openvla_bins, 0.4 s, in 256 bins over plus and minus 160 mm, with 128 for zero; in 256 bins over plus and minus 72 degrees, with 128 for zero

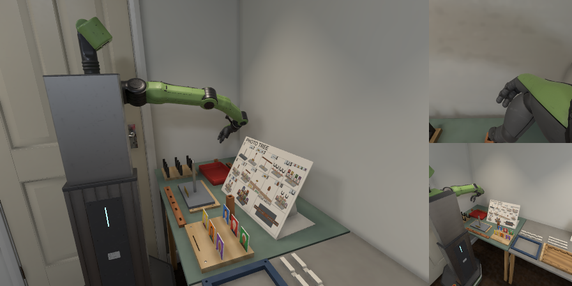R 39 -20 1487, -53 83 19, -7 -27 96, 48, tips 15 15 124, 24 78 125, 7 78 125, -10 40 66. Base. Camera 558, -3 -96 -28

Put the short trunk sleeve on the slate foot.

129 159 137 128 128 128 126 128 128 128 128 128 128 128 128 128 128 128 128 128 128 128
